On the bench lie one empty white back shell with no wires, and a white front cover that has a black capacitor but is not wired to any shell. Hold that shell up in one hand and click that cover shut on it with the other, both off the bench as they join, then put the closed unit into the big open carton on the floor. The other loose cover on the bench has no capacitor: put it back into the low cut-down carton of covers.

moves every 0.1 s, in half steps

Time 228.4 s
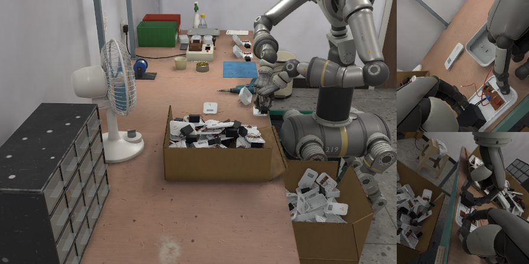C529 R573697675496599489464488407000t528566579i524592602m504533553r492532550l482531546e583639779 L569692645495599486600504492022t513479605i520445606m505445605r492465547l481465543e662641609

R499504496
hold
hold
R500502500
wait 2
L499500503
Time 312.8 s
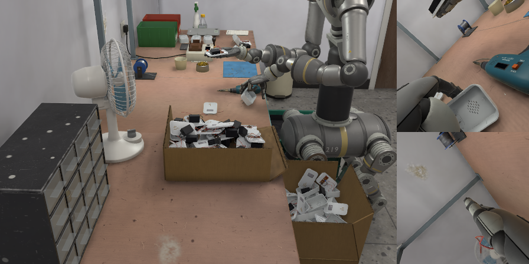C529 R525640719449417477419555478025t547587562i522621581m503629585r485622582l467603572e641666754 L561689675482598504595518476081t512510603i520411604m505410606r492466555l482467550e643640608

L513496496501500504500
L510496497501500504500
hold
L502500499
hold
hold
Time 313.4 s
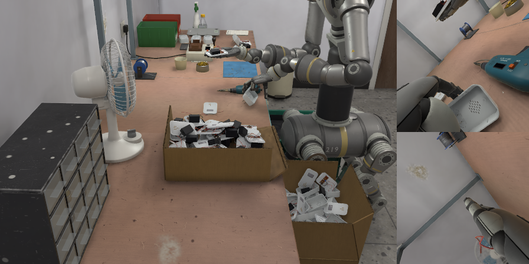C529 R524640719449417477419555478025t547587562i522621581m503629585r485622582l467603572e641666754 L563688674480598505595521476081t512510603i520411604m505410606r492466555l482467550e646639607

L496500501
L492500502
L485498505499500498500
L481494506499500496500
L479480507498500494500
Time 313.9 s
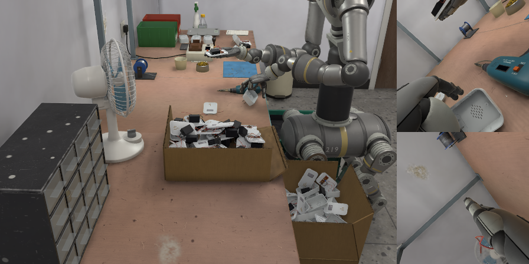C529 R524640719449417477419555478025t547587562i522621581m503629585r485622582l467603572e641666754 L560688675481598505595519476081t512510603i520411604m505410606r492466555l482467550e643640608

L478464505498500494500
L482450504500502494500
L488444502499506492500e462474485
L492454501499514492500
L494472500501520489500
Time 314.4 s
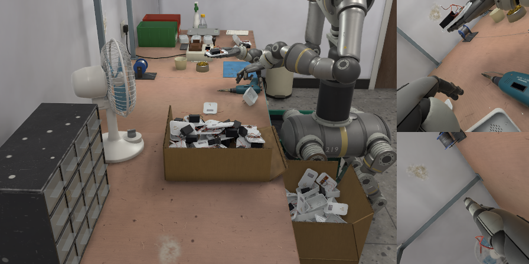C529 R524640719449417477419555478025t547587562i522621581m503629585r485622582l467603572e641666754 L556675676488599504595513471081t512510603i520411604m505410606r492466555l482467550e633636605

L494488502503526489500
L494496500503532489500
L496500499505534488500
L496500499504532486500
L494500502504532486500
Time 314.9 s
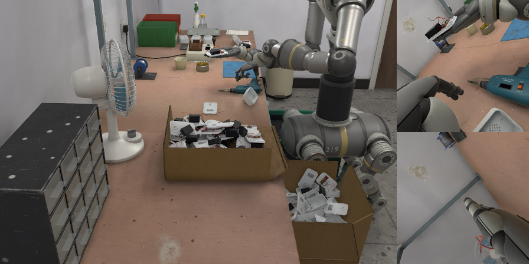C529 R525640719449417477419555478025t547587562i522621581m503629585r485622582l467603572e641666754 L555674676502600509583503445081t512510603i520411604m505410606r492466555l482467550e626627601

L494498502505532488500
L496500499503532489500
L496500499502532487500
L494500502502532487500
L495500504505534488500
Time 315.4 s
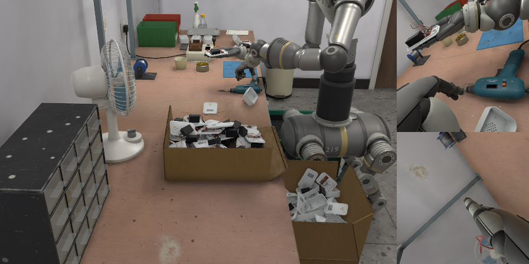C529 R524640719449417477419555478025t547587562i522621581m503629585r485622582l467603572e641666754 L554674676517598509563496422081t512510603i520411604m505410606r492466555l482467550e619624602

L496500501505534488500
L496502501503532489500
L494504502502532487500
L495504504502532487500
L495506504503532489500
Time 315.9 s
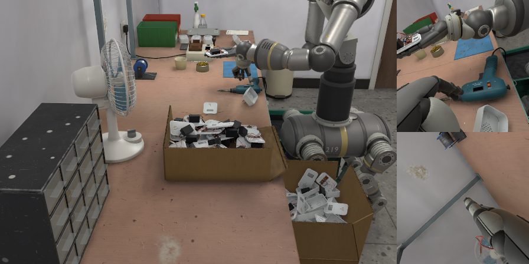C529 R524640719449417477419555478025t547587562i522621581m503629585r485622582l467603572e641666754 L553674677531595504534493406081t512510603i520411604m505410606r492466555l482467550e609626609

L496508501503532489500
L496506501503532489500
L494506502502532487500
L494508502502532487500
L495508504505532488500
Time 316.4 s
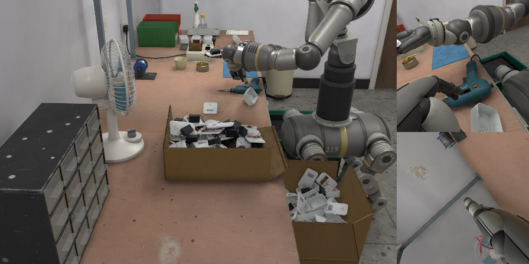C529 R524640719449417477419555478025t547587562i522621581m503629585r485622582l467603572e641666754 L552676677542591496503494400081t512510603i520411604m505410606r492466555l482467550e599628618

L497506503505532488500
L497506503503532489500
L497506503501532489500
L497506503501530489500
L496504501501522491500
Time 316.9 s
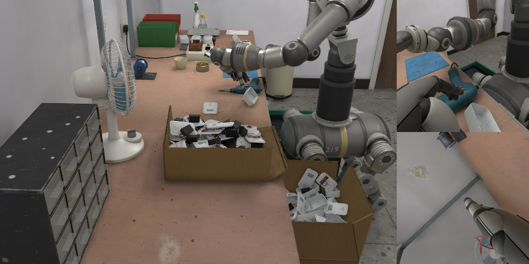C529 R524640719449417477419555478025t547587562i522621581m503629585r485622582l467603572e641666754 L552678677549586485472499404081t512510603i520411604m505410606r492466555l482467550e590628630

L498504501503514495500
L500502500501506497500
hold
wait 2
Lt501503499i500496498m500498499r500500501
L500500500t501510495i499489494m499493496r499499513l500501504
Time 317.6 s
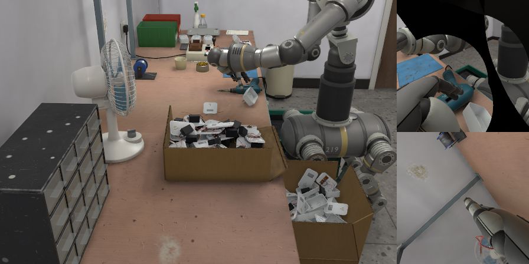C529 R524640719449417477419555478025t547587562i522621581m503629585r485622582l467603572e641666754 L551678677550585483466500406081t512511603i520411604m505410605r492466555l482467550e588628633

Lt500516491i498485491m499489493r497481535l499494525
Lt499516488i498481486m498483488r496445538l495465538
Lt498512490m499488491r497425517l490434520
Lt499506494m499490493r500442497l492434495
Lt501503497m500495496l497463485
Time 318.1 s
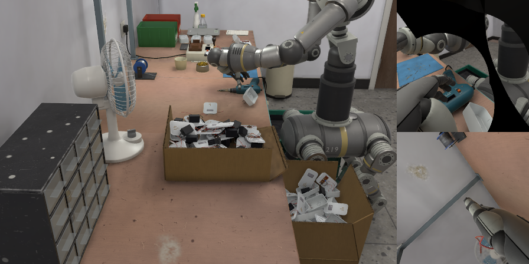C529 R524640719449417477419555478025t547587562i522621581m503629585r485622582l467603572e641666754 L551678677550585483467500406081t512530590i518391591m504392593r488397593l474409583e588628633

Lr501492495l501486487
Lt501499501i500502502m500503502r501501502l503503503
L502502499t500495505i500505505m500507506r500506505l502505505
L503508497t500492507i500509507m500510508r500510508
L505514496t500493506i500506504m500505504r500505504
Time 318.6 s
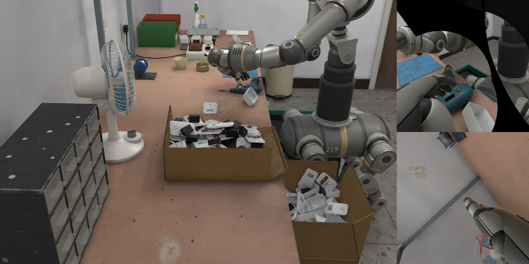C529 R524640719449417477419555478025t547587562i522621581m503629585r485622582l467603572e641666754 L552679677550585483466500406081t513527593i518395594m504396596r489396593l476403578e588628632

L505516496500498500500t500498501i500506504m500505503r500504503
L506518494e504500492
L508520493500498500500t500499500
L509520495t500497502
L509520495500498500500
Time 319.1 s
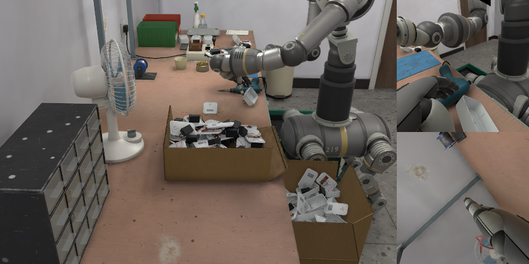C529 R524640719449417477419555478025t547587562i522621581m503629585r485622582l467603572e641666754 L554684676550585483468500405081t513523596i517401598m504400599r489400596l476403579e590629631

L511520494t499500500i500502501m500501500
L511518496t500496502i500504502m500502501
L511518496t500499501i501500500m500499500
L510518497i500498499m500499500
L508512498i500498499
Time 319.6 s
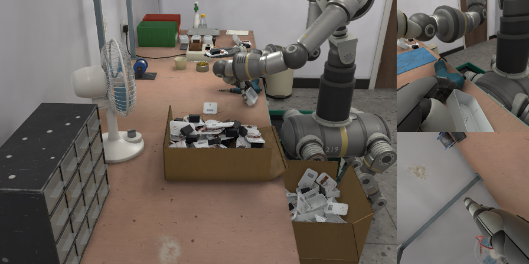C529 R524640719449417477419555478025t547587562i522621581m503629585r485622582l467603572e641666754 L557689675551585484469500405081t513520598i518402599m504400600r489400596l476403579e592631630

L504508499
L502504499
hold
hold
L494492502
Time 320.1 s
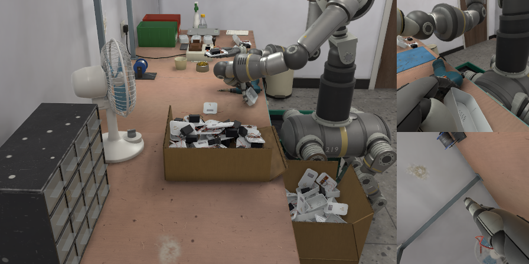C529 R524640719449417477419555478025t547587562i522621581m503629585r485622582l467603572e641666754 L557690674551585484469500405081t513520598i518401598m504400600r489400596l476403579e593632630

L489486504
L490488503
hold
hold
hold
Lt500496502i500503502m500504502r500504502l500503503
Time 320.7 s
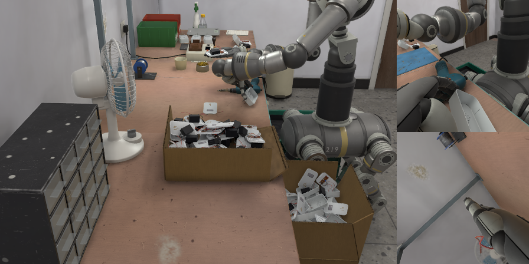C529 R524640719449417477419555478025t547587562i522621581m503629585r485622582l467603572e641666754 L556688675551585484469500405081t513520598i518401598m504400600r489400596l476403579e592631631

Lt500495503i500505503m500505503r500505503l500505504
Li500505503m500505503r500505503
Li500505503m500505503r500504503l500504503
Li500505503m500505503r500504503l500505504
Lt500496502i500505503m500505502r500505503l500506504
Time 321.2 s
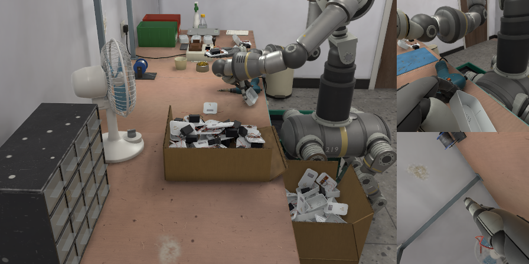C529 R524640719449417477419555478025t547587562i522621581m503629585r485622582l467603572e641666754 L556688675551585484469500405081t513516601i518408603m504409605r489407601l476411585e592631631

Lt500495502i500501500m500505501r500506502
Lt500498501m500505501r500507501
Lt500498500m500505500r500505500l501503501
Lt500491503i500505502m500501500r500504500
Lt500485504i500506502
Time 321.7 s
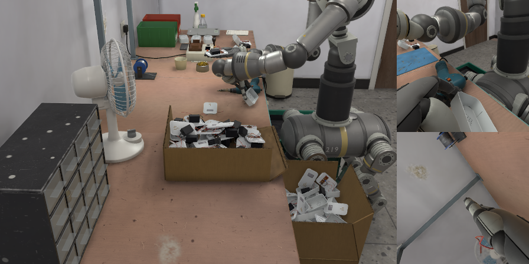C529 R524640719449417477419555478025t547587562i522621581m503629585r485622582l467603572e641666754 L556688675551585484469500405081t513516601i518410604m504412605r490416602l477417588e591631631

Lt500481506i500508503m500501501
Lt500483505m500504501
Lt500486504
Li499509503
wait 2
L502498499501500502500
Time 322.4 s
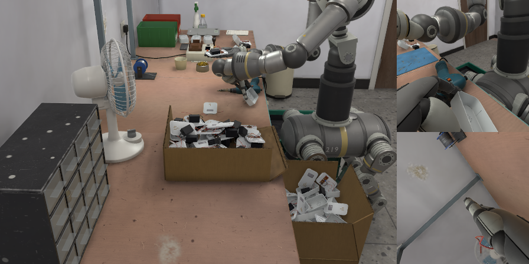C529 R524640719449417477419555478025t547587562i522621581m503629585r485622582l467603572e641666754 L556688675550585483469500405081t513513602i518409604m504412605r490416603l477417588e591631631

L501494497502500506500
L503488497506502513500
L504486494510502518500
L504490494512502525500
L504492492514502531500
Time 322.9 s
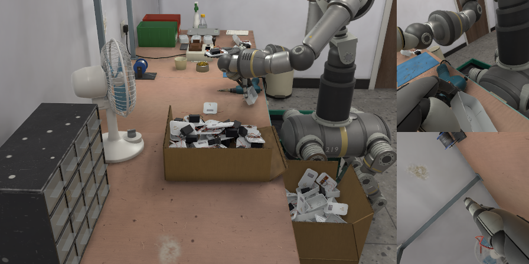C529 R524640719449417477419555478025t547587562i522621581m503629585r485622582l467603572e641666754 L556686674534593490467502406081t513513602i518410604m504412605r490416603l477417588e596630624

L506492492514504531500
L508494491514504531500
L506496494514502531500t499487503
L506496492514502531500
L506498492514504531500
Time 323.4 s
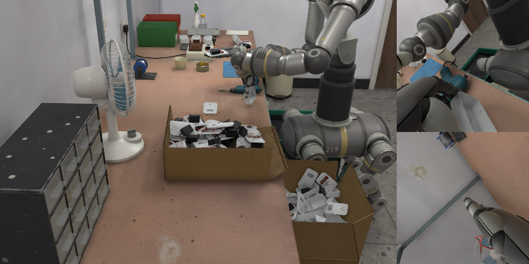C529 R524640719449417477419555478025t547587562i522621581m503629585r485622582l467603572e641666754 L557684672504600502463503407081t512513602i518410604m504412605r490416603l477417588e608630612

L508500491514504531500e542490466
L508500491516504531500
L506502492516504531500
L506504492514502531500
L506504492514502531500
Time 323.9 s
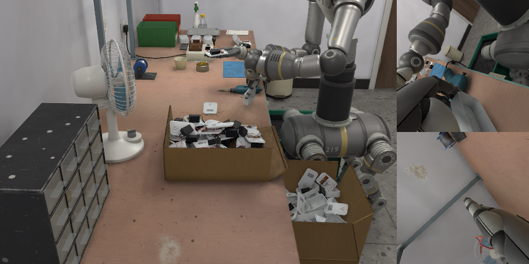C529 R524640719449417477419555478025t547587562i522621581m503629585r485622582l467603572e641666754 L558685670475595516459505409081t512513602i518410604m504412605r489416603l477417588e620628604

L506504492514504531500
L506504492514504531500
L506504492514504531500
L506504492515504533500
L506508492515502533500t501486503i500507502
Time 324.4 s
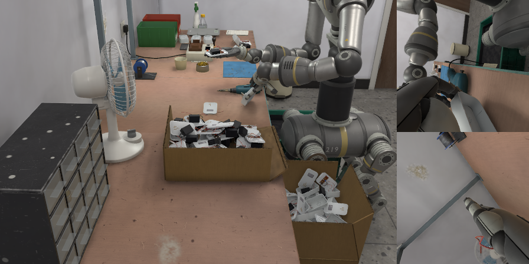C529 R524640719449417477419555478025t547587562i522621581m503629585r485622582l467603572e641666754 L558685668448580530454503411081t512513602i518410604m504412606r489416603l477417588e632627600

L506510492514502531500
L506510492514504531500
L504512492514504531500
L504512492514504529500
L504510492513502527500e531522511
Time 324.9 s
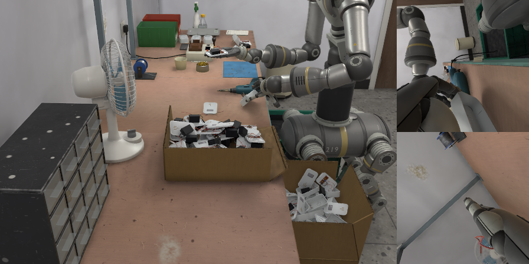C529 R524640719449417477419555478025t547587562i522621581m503629585r485622582l467603572e641666754 L559687667429557541451502413081t513512602i518409603m504412606r489416603l477417588e642632601

L503510495509502522500e525516511
L501506497505502515500
L501502497502500508500
hold
Lt500488503m500504501
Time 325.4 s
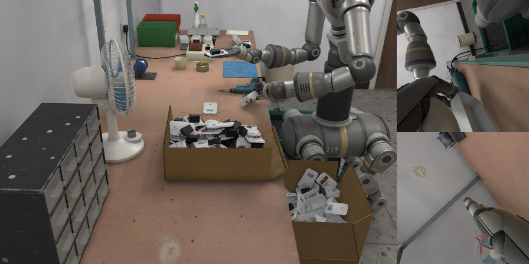C529 R524640719449417477419555478025t547587562i522621581m503629585r485622582l467603572e641666754 L559688666424549543450500413081t513512602i518409603m504412606r489416603l477417588e646635603

hold
hold
hold
L500504500
L501506502
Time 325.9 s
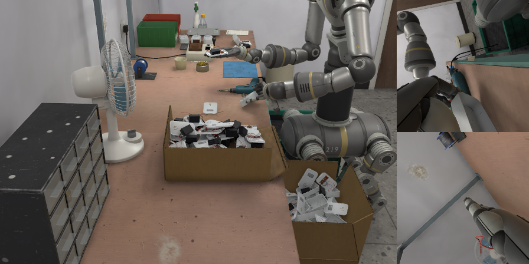C529 R524640719449417477419555478025t547587562i522621581m503629585r485622582l467603572e641666754 L559689666424549543450500413081t512514602i518411604m504413606r489416603l477417588e646635603

L501506502
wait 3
Lt500493502i500503501m500501500
Lt500501500i500499500m500501500
Lm500499500r500499500l500499500
Li500499500l500499499
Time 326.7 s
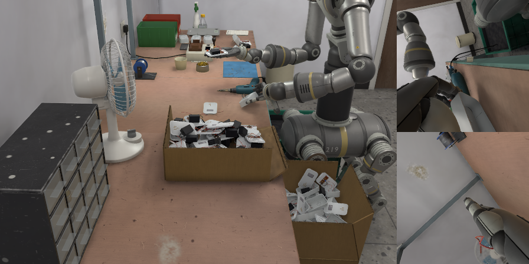C529 R524640719449417477419555478025t547587562i522621581m503629585r485622582l467603572e641666754 L559689666424549543450500413081t513517601i518410604m503413606r489416603l477416588e646635603

Lt500499500i500499500m500498500r500498500l500498499
Lt500500499i500498499m500498499r500498500
Lt500504497i500494497m500494497r500494499l500494497
Lt500507495i500489493m500490494r500488495l500491494
Lt500508494i500487490m500489493r500488494l499489491
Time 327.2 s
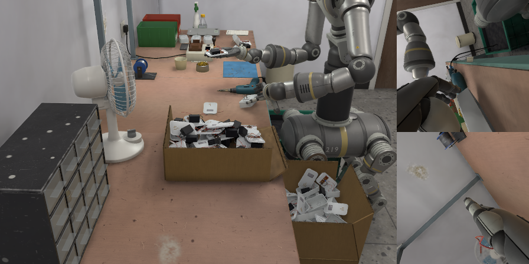C529 R524640719449417477419555478025t547587562i522621581m503629585r485622582l467603572e641666754 L559689666424549543450500413081t513522597i518403601m503404602r489406600l477408583e646635603

Lt500503497i500492493r500491495
Lt501500500i500498497r500494496
Li500501500l500497497
Lt499499500i500501501l500497497
Lt499499500
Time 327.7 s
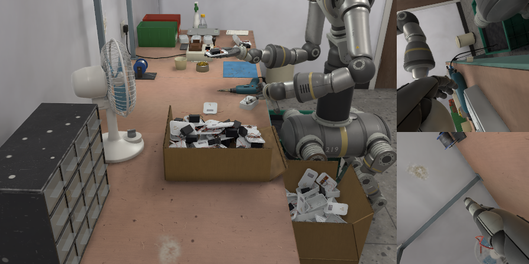C529 R524640719449417477419555478025t547587562i522621581m503629585r485622582l467603572e641666754 L559689666424549543450500413081t513523596i518399596m503399598r489398595l477404580e646635603

hold
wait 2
L500490500
L500480500
L500472500503494495500
L500470500503488491500t500498501i500501501m500501501r500501501l500507505
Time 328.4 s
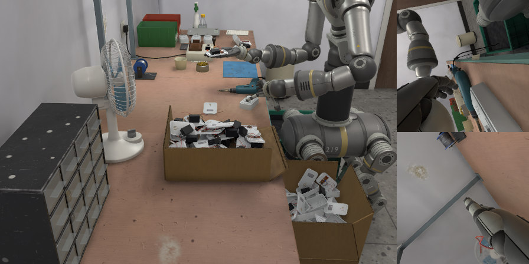C529 R524640719449417477419555478025t547587562i522621581m503629585r485622582l467603572e641666754 L559686666424550542452502412081t512522596i518399596m503399598r489398595l477404579e647633602

L501474502504482486500t500495503i500504503m500505503r500504503
L499482503507478481500t501492505i500508505m500508505r500508505
L499488503508474479500t501494504i500505503m500505503r500505503l499500500
L499490503507472477500t500498501i500505503m500504503r500504503e495474483
L499490503507472477500i500504503m500504503r500504502e489470480
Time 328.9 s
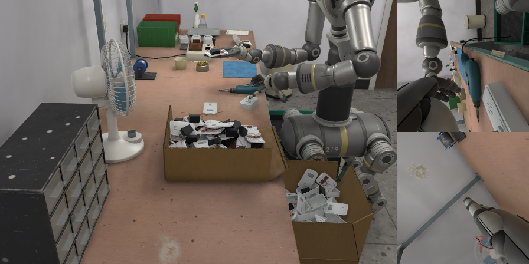C529 R525640719449417477419555478025t547587562i522621581m503629585r485622582l467603572e641666754 L559681666426561529474514404081t513515601i518405601m503406602r489405599l477413586e647627597

L498490501508472479500t500498501m500503502e486470481
L498490501508472479500t500496502i500501500m500501500r500502501
L499490503508474479500t500490504i500504501m500502500
L499492503507480481500t500498501i500501500m500501500
L499496503504484486500
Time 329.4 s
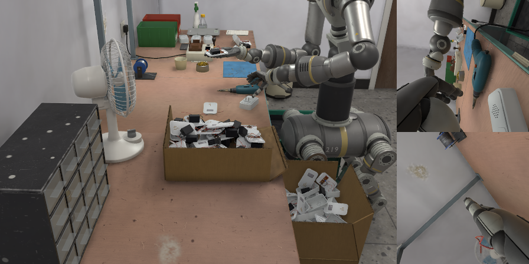C529 R525640719449417477419555478025t547587562i522621581m503629585r485622582l467603572e641666754 L559679666434574516502523403081t513509604i518413605m503409604r489408601l477412586e641618593

L500496500503486489500
L500496500503488489500m500499500
L501494504505488488500e494492500
L499496503505486488500
L500498500505484488500
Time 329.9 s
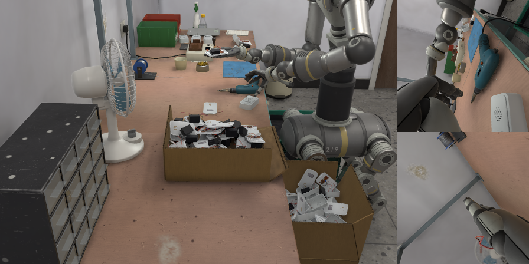C529 R525640719450417477419555478025t547587562i522621581m503629585r485622582l467603572e641666754 L559678666441580511516525405081t512512603i518413605m503409604r489408601l477412585e638614592

L498498501505484488500
R500500500 L496498501505480484500
L498502501506474479500
L497504499507472477500
L496504499507472477500
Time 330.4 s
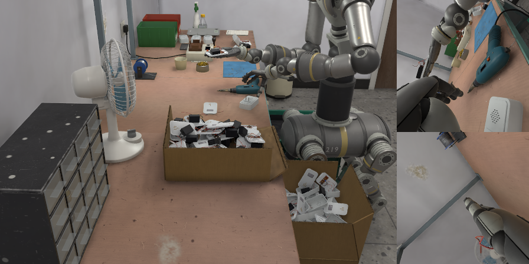C529 R525640719449417477419555478025t547587562i522621581m503629585r485622582l467603572e641666754 L559678666454589504540525412081t512512603i518413605m503409604r489408601l477412585e645624596

L496504499508472479500
L498504501508472479500
L498504501507472477500
L496506499507472477500
L496506499505472477500
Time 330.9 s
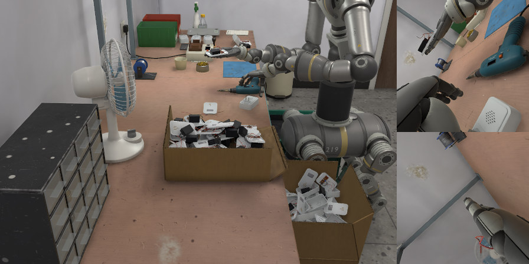C529 R525640719449417477419555478025t547587562i522621581m503629585r485622582l467603572e641666754 L558680666474596501567519428081t512512603i518413605m503409604r489408601l477412585e647634602

L498506501505472477500
L496504501508474479500
L496504499507476481500
L497504499504482486500
L498502501503488491500
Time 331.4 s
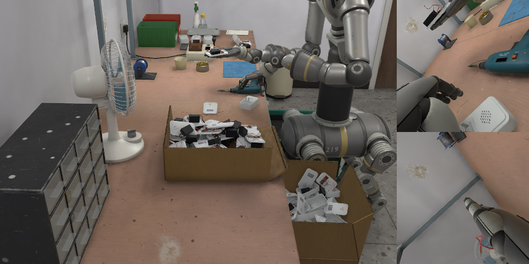C529 R525640719449417477419555478025t547587562i522621581m503629585r485622582l467603572e641666754 L558682666492600503585509447081t512512603i518412605m503409604r489408601l477411585e646640608

L500500500503494495500
L500500500
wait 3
Lr500506501
Lt500499500i502498499m501501500r500530499l501514505
Li502499500m501501501r501553479l504541500
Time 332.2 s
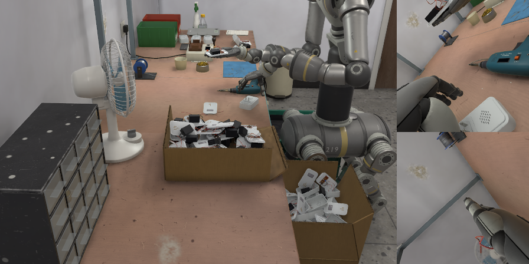C529 R525640719449417477419555478025t547587562i522621581m503629585r485622582l467603572e641666754 L558682666494600504586507450081t512512603i518412605m504409604r489419602l477415587e645641608

Lm502502501r502547461l506554478
Lr501527460l503538461
Lr500507477l501513467
Lt500500501r500501493l500501485
Lr500500495l501500495
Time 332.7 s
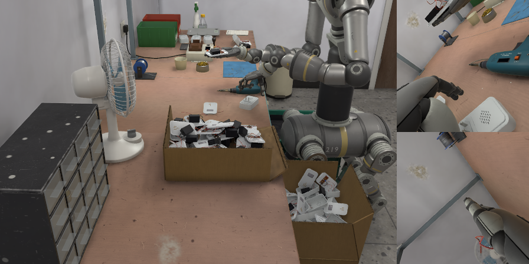C529 R525640719449417477419555478025t547587562i522621581m503629585r485622582l467603572e641666754 L558682666494600504586507450081t512511603i520411604m506410605r491467559l482467554e645641608

Lt500497501l501500496
L498506501499500498500t500494502i500504501m500504500
L497514503499500496500t500493502i500505501m500505500
L493524504496498495500t500495501i500505501m500505500
L491534505496498495500t500496500i500505500m500505500
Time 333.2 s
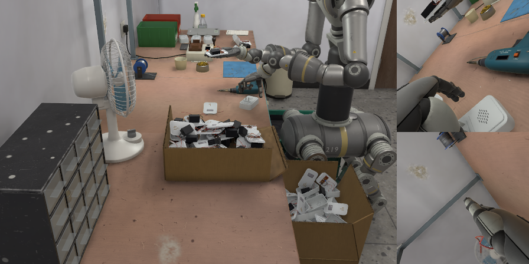C529 R525640719449417477419555478025t547587562i522621581m503629585r485622582l467603572e641666754 L557685667496600502586504450076t513504605i519416606m505415605r491467556l482467550e644642610

L494536506497500497500t500497500m500505500
L495530504497500497500t500497500i500501500m500502500r500499499
L499524503499500498500t500500499i501500500m500501500r500499500
L500520500t500499500i500501500m500501500
L502516499t500494501i500504500m500504500r500500499l500500499
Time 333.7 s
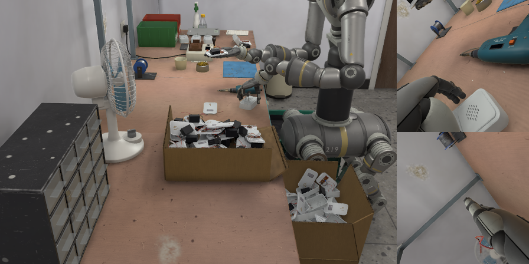C529 R525640719449417477419555478025t547587562i522621581m503629585r485622582l467603572e641666754 L556693667499600501587502450069t513501604i520420606m505419605r491466555l482467550e643645613

L500510500t500499500i500499500m500501500r501500500l500500501
L500510500t500501500i500499500r500500501l500500501
hold
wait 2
Lt500499500i500501500m500502500
Lt500497500i500504500m500505500
